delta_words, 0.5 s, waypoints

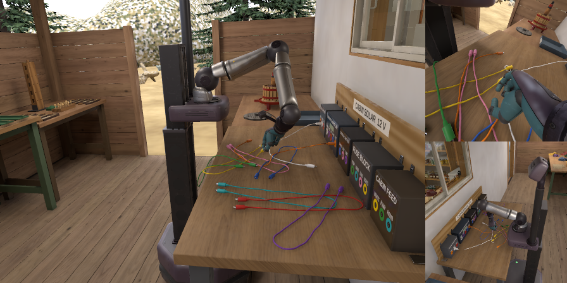R 208 474 1262, -35 94 0, 1 0 100, 8, tips 18 31 106, 18 64 108, 6 43 74, -10 40 66, -21 39 60. Base. Camera 1309, -2 32 95, 100 5 0

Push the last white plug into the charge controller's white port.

R right 30 up 4 near 23 cw 44t499499500i500500500m500500500r500500500l500500500 B500500500
